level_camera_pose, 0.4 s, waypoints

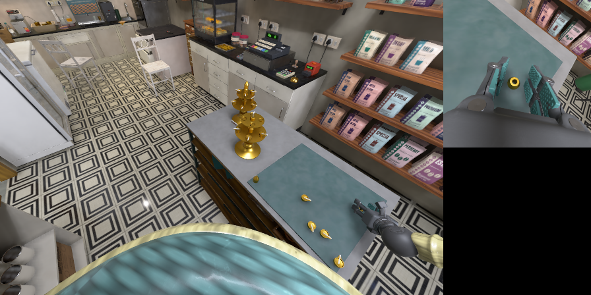R 635 735 302, 30 62 73, 93 0 -38, 42. Base. Camera 1642, 0 74 67, 100 0 0
R659684325530562573593500462042 B500500500

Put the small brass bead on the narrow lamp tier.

R659685325
